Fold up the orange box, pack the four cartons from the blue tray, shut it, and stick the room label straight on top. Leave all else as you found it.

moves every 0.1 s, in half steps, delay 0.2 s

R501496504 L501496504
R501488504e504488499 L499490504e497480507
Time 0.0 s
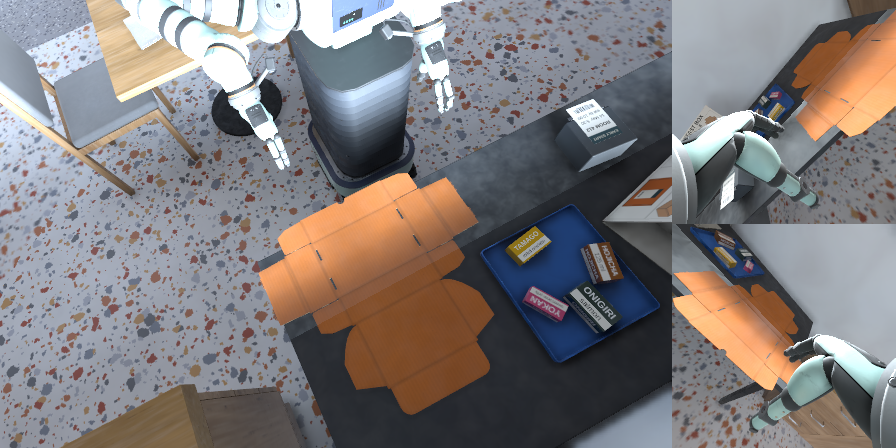C567 R448669365500600500544500410081t513490603i518589604m503590605e381616434 L535671396500600500456500590081t513510603i518411604m503410605e594628446

R499472504498500500500e507464505 L499474504498500500500e490440520
R497456507e505446505 L499454506e484414530
R498444509498500498500e504440501 L500442508e482410532
R499444506e501446496 L501444506e481420528
R500454502e500456488 L502454502500500500500e484436522
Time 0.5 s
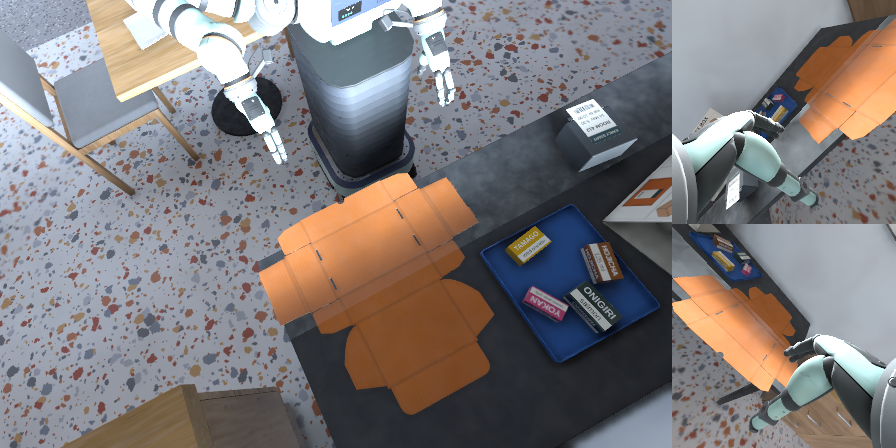C567 R448662365500600499544499410081t513490603i518589604m503590605e382608436 L535664396500600499456501590081t513510603i518411604m503410605e592615450

R502462500e497462484 L502462500e485446517
R504462497e497464484 L504464497e487446515
R502468500500500500500e496468482 L504470499e486450513
R500484502500500502500e496478482 L502484502e489464506
Re502492487 Le494486501
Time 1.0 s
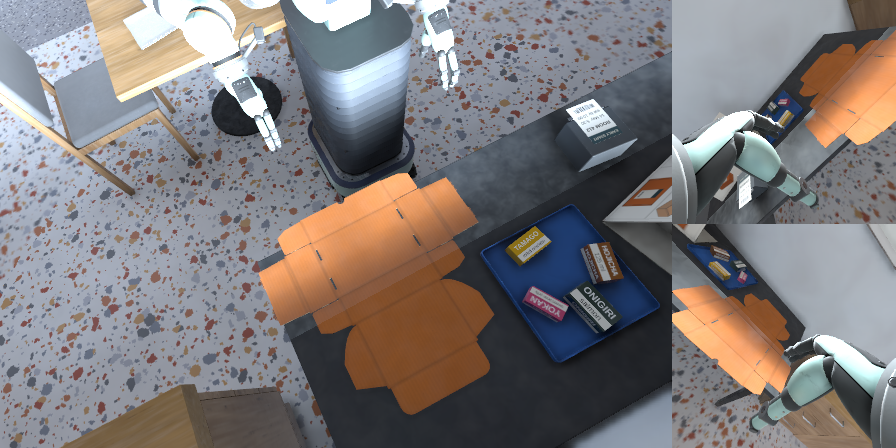C567 R448651365501600499544499410081t513490603i518589604m503590605e382595435 L535652396500600500456501590081t513510603i518411604m503410605e588596457

R502498502 L502500502
hold
R502494502 L500494502500500500500
hold
R523512512495494497500 L524506506502500500500
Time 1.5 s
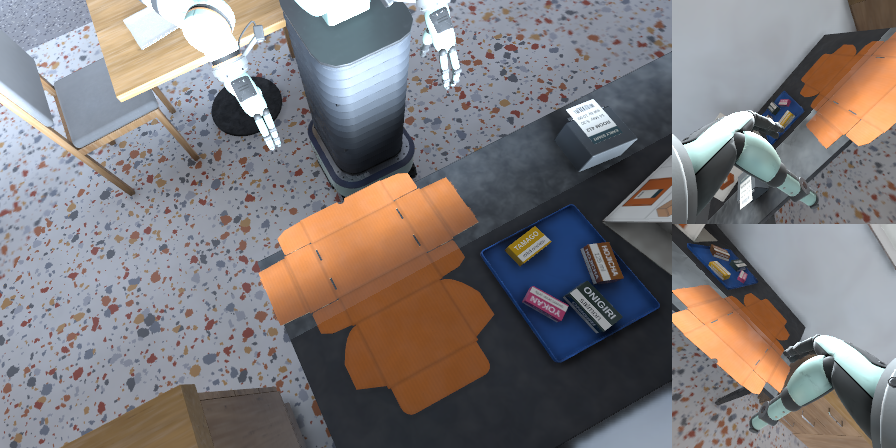C567 R448650365500600500544500410081t513490603i518589604m503590605e382592433 L536652395500600500456500590081t513510603i518411604m503410605e586591458

R558540523486484493500 L564526504
R559540521486484493500 L592542500504500501500
R531516510 L596546499504500501500
R509500504 L586554499504500499500
L572562502
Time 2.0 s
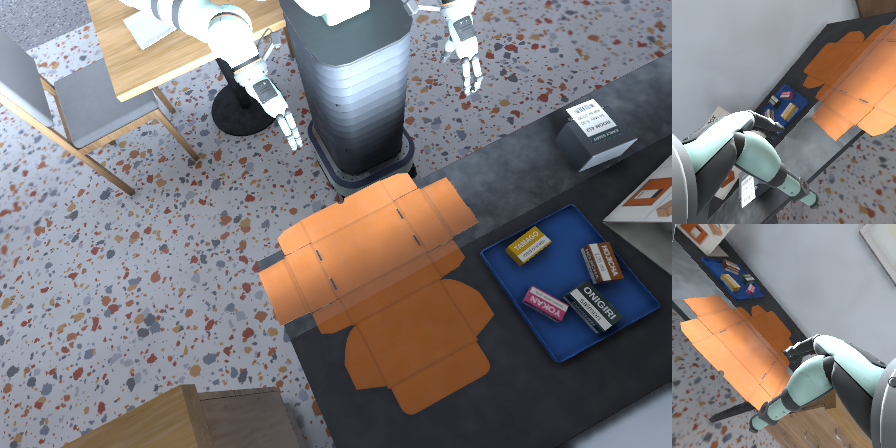C567 R458657368504600493551492415081t513490603i518589604m503590605e381599427 L550659395500600503456498590081t513510603i518411604m503410605e595597461

L560574502502500500500
L549584502
R498496502 L535564501
L515526503500500500500
L503502504
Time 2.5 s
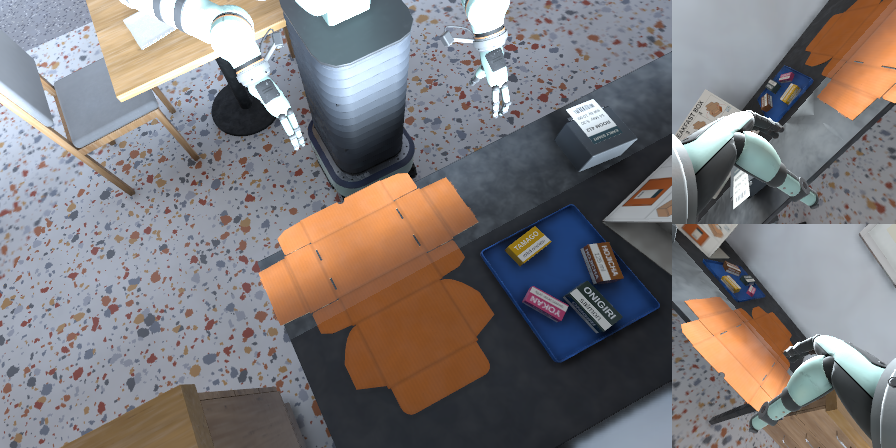C567 R458657368505600493551491415081t513490603i518589604m503590605e380599426 L567679395500600505456495590081t513510603i518411604m503410605e605611467

hold
hold
hold
hold
R499494506 L501494504
hold
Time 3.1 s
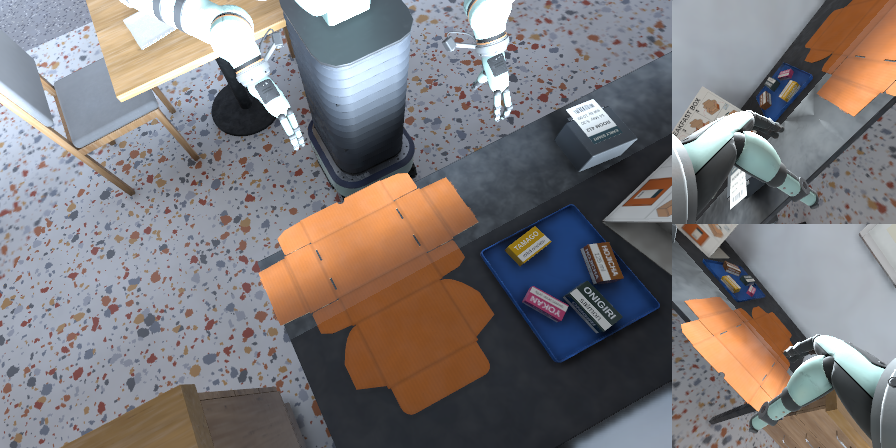C567 R458657368505600493551491415081t513490603i518589604m503590605e380599427 L568681395500600505456495590081t513510603i518411604m503410605e606613467

hold
hold
hold
hold
B502494500
B506484501
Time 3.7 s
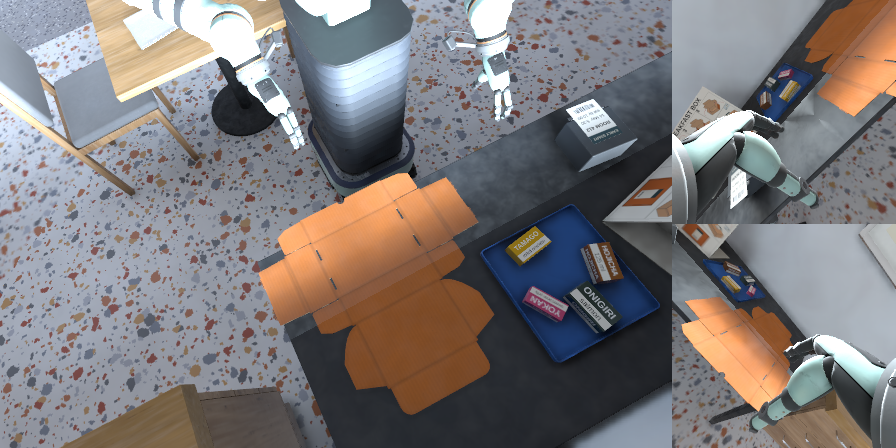C567 R458657368505600493551492415081t513490603i518589604m503590605e381598427 L568681395500600505456495590081t513510603i518411604m503410605e606613467

B511474501
B515465501
B518456502
B521449503
B523444502
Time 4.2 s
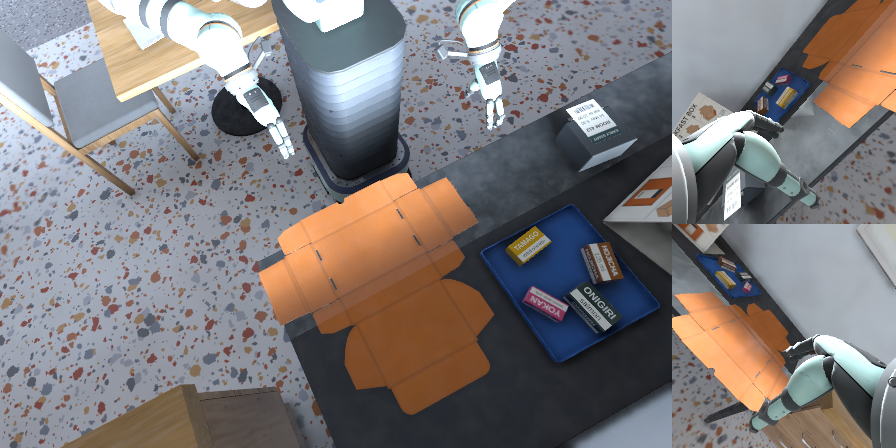C567 R451657360504600493552491415081t513490603i518589604m503590605e373599418 L561681387500600505456495590081t513510603i518411604m503410605e599613458

B524441502
L498496502 B524440503
B524443503
B522446502
B520451502
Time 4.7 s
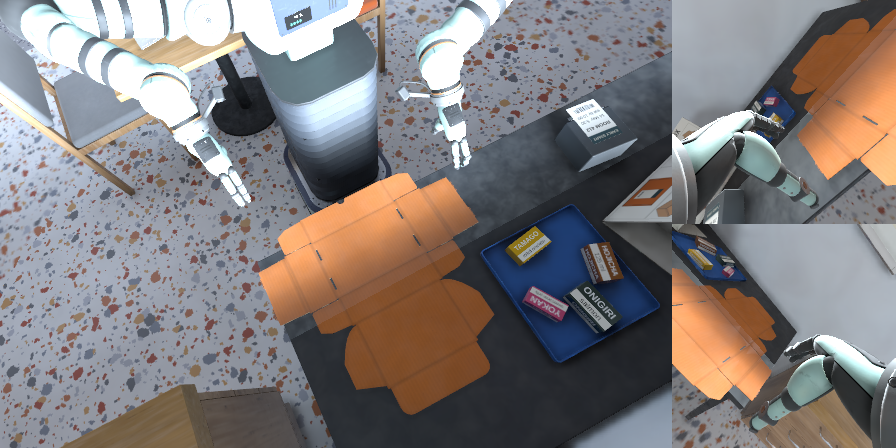C567 R430657334505600493552492415081t513490603i518589604m503590605e352599392 L540681363500600505455495589081t513510603i518411604m503410605e577613435

B517459502
B513468501
B509478500
B505488500
hold
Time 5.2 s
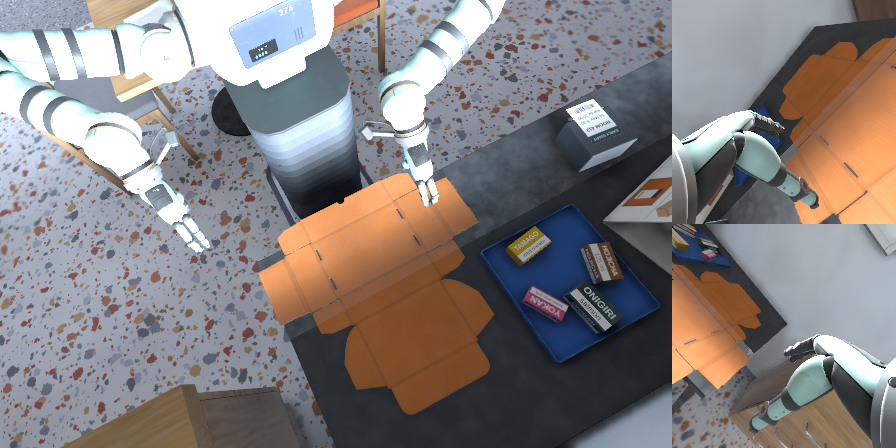C567 R413657313505600493553492416081t513490603i518589604m503590605e335598372 L523681342500600506454495589081t513510603i518411604m503410605e560613416

hold
hold
hold
hold
hold
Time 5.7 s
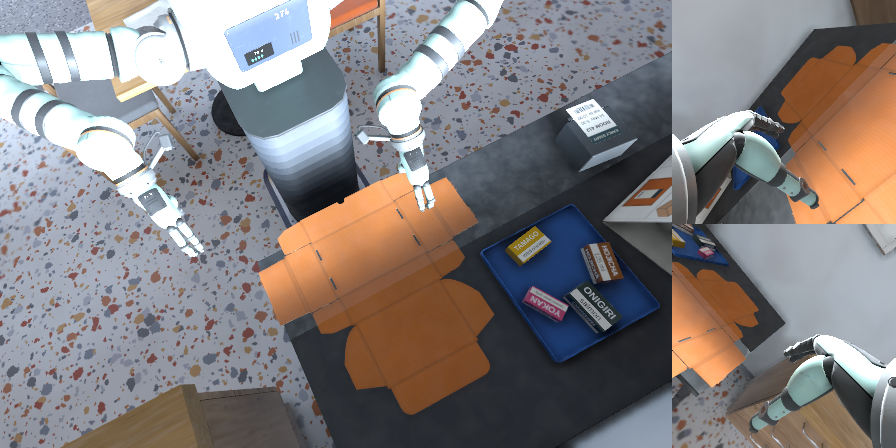C567 R412656312504600493553491416081t513490603i518589604m503590605e333598369 L521681341500600505454495589081t513510603i518411604m503410605e558613413

hold
hold
hold
hold
Le506526501
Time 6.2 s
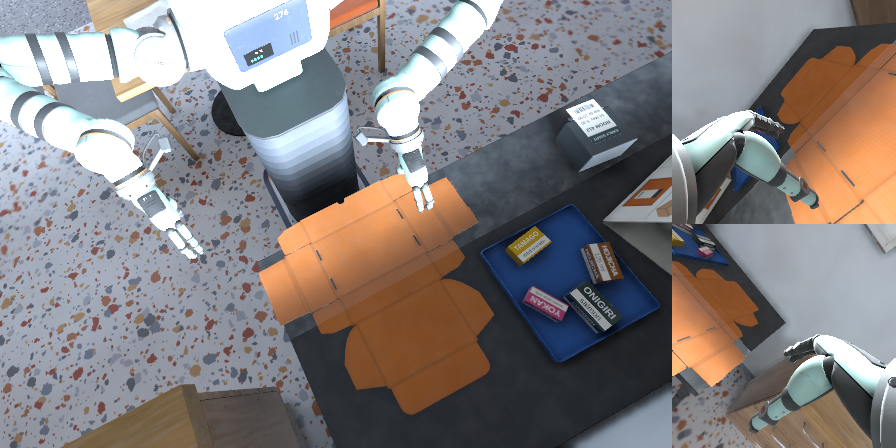C567 R411657311505600493553492416081t513490603i518589604m503590605e333598369 L521681340500600505454495589081t513510603i518411604m503410605e558613413

Le518566507
L500498502e518596507
Le511608506
Le501610506
Le488612502
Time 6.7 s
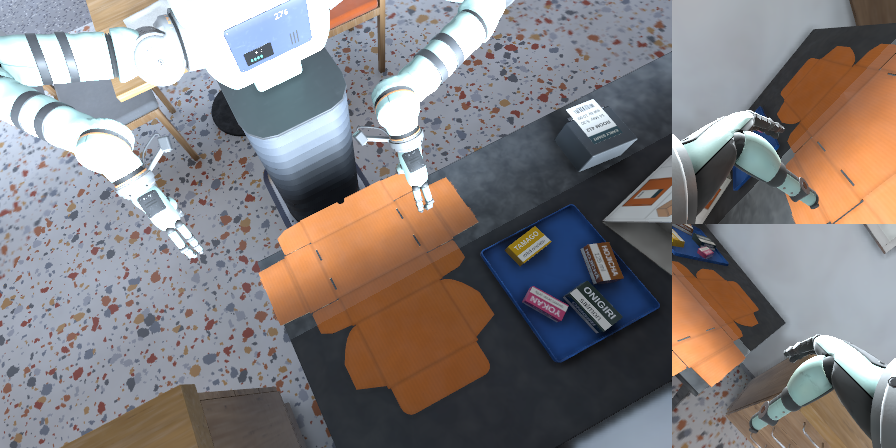C567 R411657311505600493553492416081t513490603i518589604m503590605e333598369 L521681340500600506455495589081t513510603i518411604m503410605e561625414

Le475612499
L498498502e463616497
Le448616494
Le433612491
Le418606488
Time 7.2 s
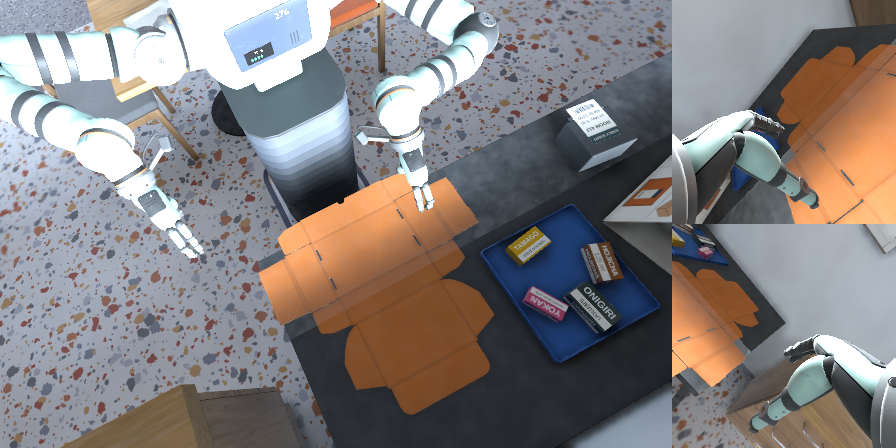C567 R411657311505600493553491416081t513490603i518589604m503590605e333598369 L521680340499600505455495589081t513510603i518411604m503410605e557655415

L500498502e403598485
Le390584481
Le382568481
Le384548482
L499498504e407528486
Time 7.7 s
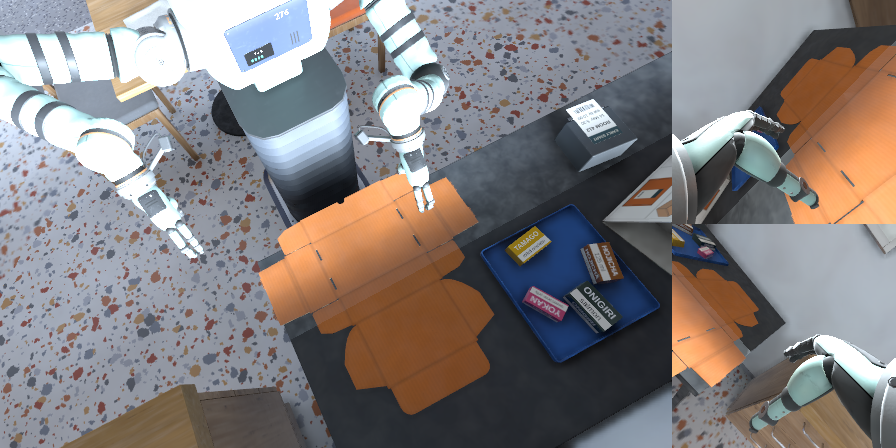C567 R411657311505600493553492416081t513490603i518589604m503590605e333598369 L521681340499600505455495589081t513510603i518411604m503410605e533682412

Le452510493
hold
hold
hold
hold
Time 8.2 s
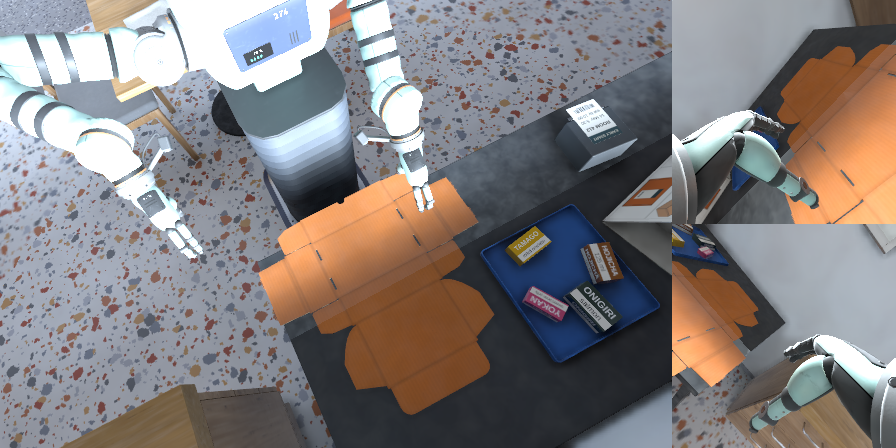C567 R411657311505600493553491416081t513490603i518589604m503590605e333598369 L521681341500600505454495589081t513510603i518411604m503410605e514689409

Lm500503500
Li498500500m500520498
Li496500500m500543484
Li496500500m501548463
Li497500500m502532462
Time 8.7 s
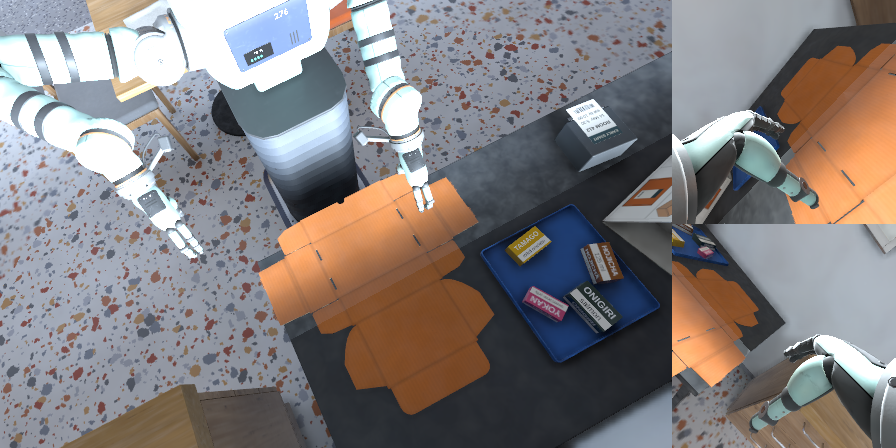C567 R411657311505600493553492416081t513490603i518589604m503590605e333598369 L521681340500600505454495589081t513510603i517411604m503416605e514689409

Lm502513475
hold
Lm500501495
hold
Rm500497500
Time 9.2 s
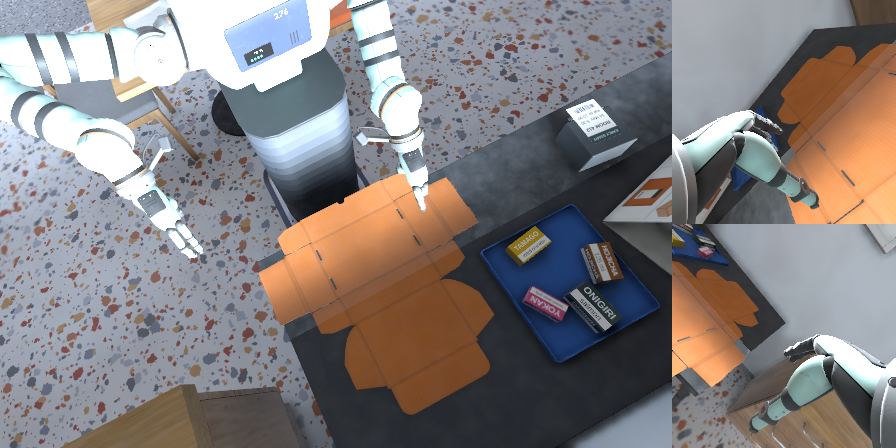C567 R411657311505600493553492416081t513490603i518589604m503590605e333599369 L521681340500600505454495589061t513510603i513411604m505463566e514689409

Ri498500500m500480498
Ri496500500m500457483
Ri495500500m501452463
Rm502468462
Rm502487475
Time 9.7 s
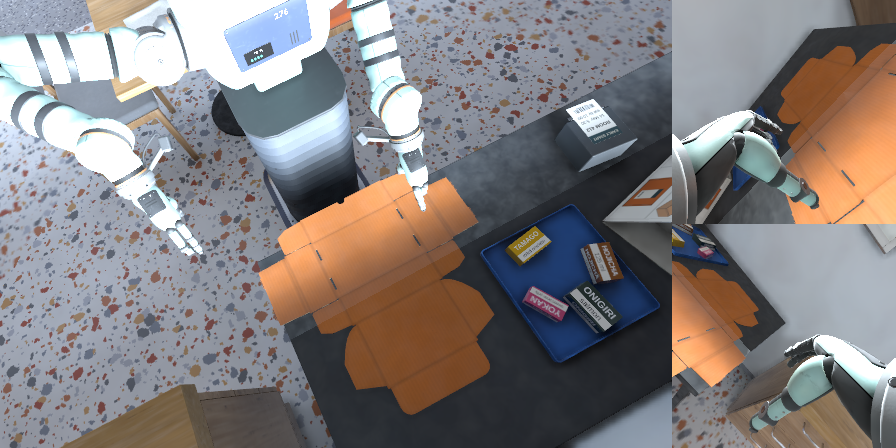C567 R411657311505600493553492416077t513490603i516589604m503569603e333598369 L521681340500600505454495589061t513511603i513411604m505464563e514689409

hold
Rm500499495
R502500502 L503498504
R518524490502502502500 L525518501e551498518
R538554474503504504500e500674400 L551546498502500500500e596494540
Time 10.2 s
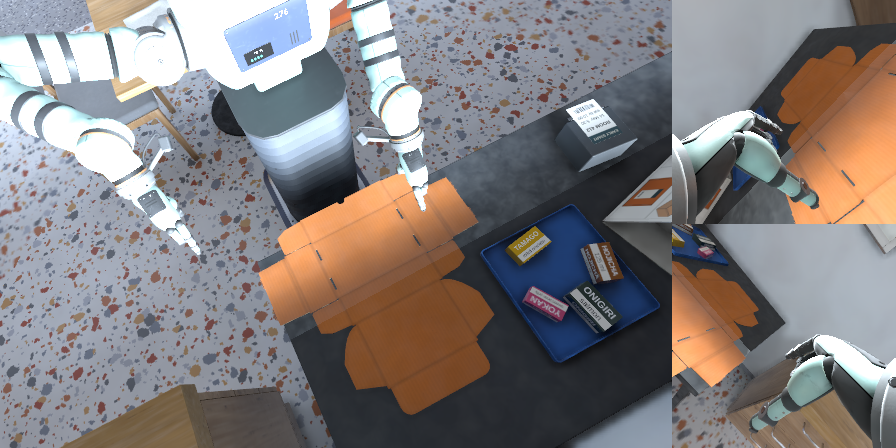C567 R411657311505600493553492416060t513490603i513587604m505536565e333598369 L521681340500600505454495589061t513511603i513411604m505464563e514689409

R552572463503504505500 L568564495504500499500e591494547
R564576463504504507500 L572566494
R563576467504504507500 L573564498502502502500
R561576469503504505500 L573564500
R559578468503504505500 L571564500500500500500
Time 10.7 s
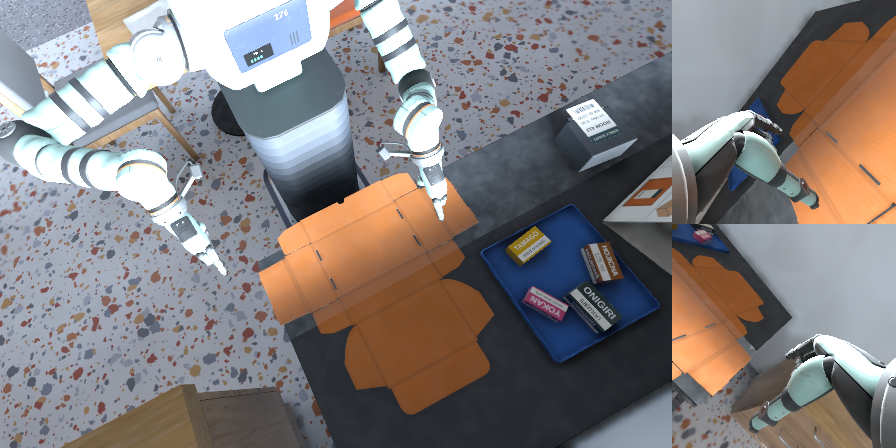C567 R421672304501600497551497414060t513490603i513587604m505536562e338633348 L534694339501600508454493589061t513511603i513411604m505464562e531688418

R558578464503504505500 L571564498502500498500
R558580462503504505500 L551546498
R558580462503504505500
R558578464503504505500 L505500503
R557576466501504506500
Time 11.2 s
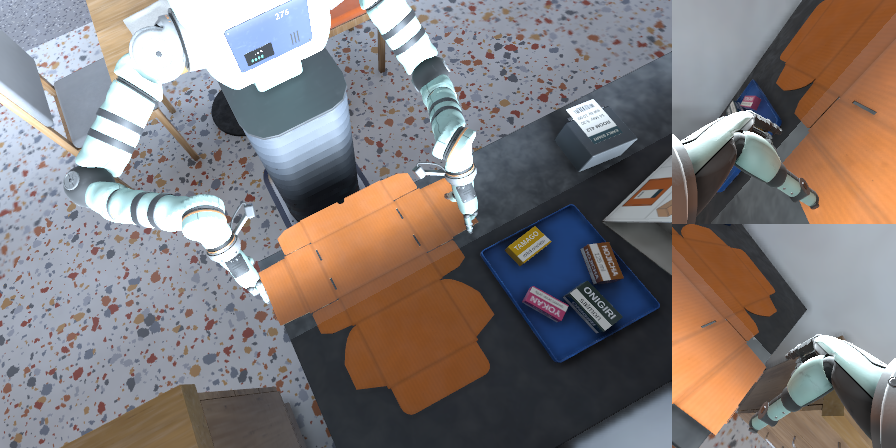C567 R438695294495600503548505412060t513489603i513587604m505536562e358654338 L551711338501599510455491589061t513511603i513411604m505464562e539687425

R540552478
R517520493498502500500
hold
hold
hold
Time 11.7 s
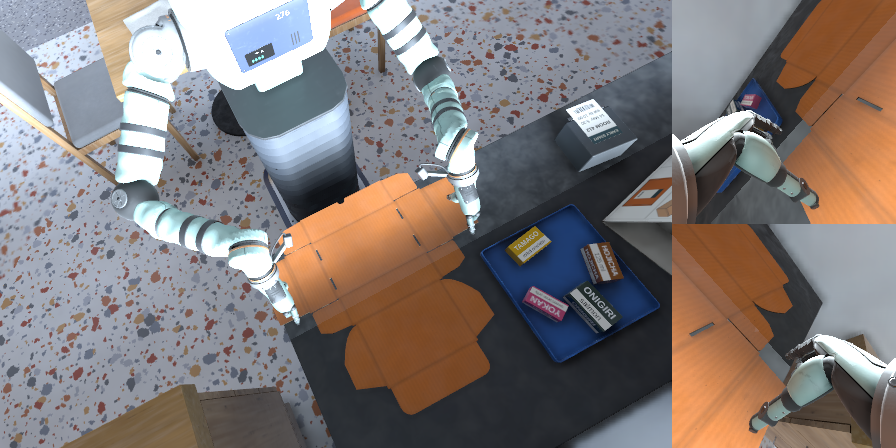C567 R450711286491599506545509411060t513489603i513587604m505536562e374664335 L552711338501599510455492589061t513511603i513411604m505464562e540687425

hold
R500496500
R500496498
hold
hold
